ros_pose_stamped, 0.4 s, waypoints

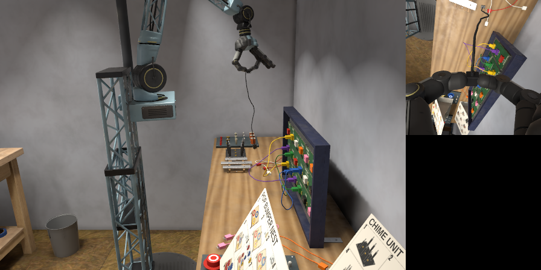R 562 114 594, 6 -13 -99, 99 10 5, 14, tips 0 -21 158, 30 122 159, 0 16 160, -30 123 159. Base. Camera 187 -1568 753, 7 96 -28, 100 -9 -5
pose: {position: {x: 0.5616, y: 0.1137, z: 0.5936}, orientation: {x: 0.670, y: 0.739, z: -0.026, w: 0.065}}
gripper: {position: 0.0137}
thumb: {thumb_x: 0.0000, thumb_y: -0.0210, thumb_z: 0.1575}
index: {index_x: 0.0303, index_y: 0.1222, index_z: 0.1590}
middle: {middle_x: 0.0000, middle_y: 0.0160, middle_z: 0.1597}
ring: {ring_x: -0.0303, ring_y: 0.1231, ring_z: 0.1585}
base: {forward: 0.0000, left: 0.0000, turn_left: 0.000}

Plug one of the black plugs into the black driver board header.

pose: {position: {x: 0.5195, y: -0.0076, z: 0.5917}, orientation: {x: 0.485, y: 0.874, z: 0.011, w: 0.023}}
gripper: {position: 0.0001}
thumb: {thumb_x: 0.0000, thumb_y: -0.0115, thumb_z: 0.1526}
index: {index_x: 0.0303, index_y: 0.1224, index_z: 0.1588}
middle: {middle_x: 0.0000, middle_y: 0.0008, middle_z: 0.1510}
ring: {ring_x: -0.0303, ring_y: 0.1230, ring_z: 0.1586}
